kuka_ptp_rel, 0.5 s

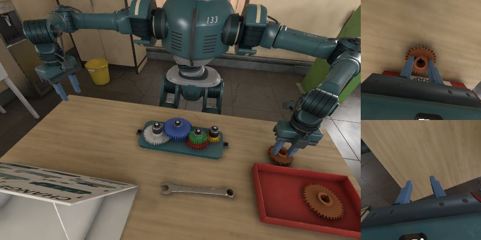R joints 84 85 -75 114 -87 99 -47, 366 -410 120, -1 0 -100, 97 -25 -1, 46. L joints 87 70 -95 107 -93 83 -143, 423 351 29, -1 0 -100, 0 100 0, 35. Torso joints 359. Base. Camera 822 56 502, -71 -10 -69, -16 99 3

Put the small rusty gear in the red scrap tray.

R: PTP_REL {A1 -0.07, A2 -0.03, A3 -0.06, A4 -0.01, A5 -0.06, A6 -0.10, A7 0.01}
L: PTP_REL {A1 3.32, A2 0.25, A3 -0.28, A4 0.40, A5 1.90, A6 2.41, A7 -0.02}
L: GRIP(25.0)
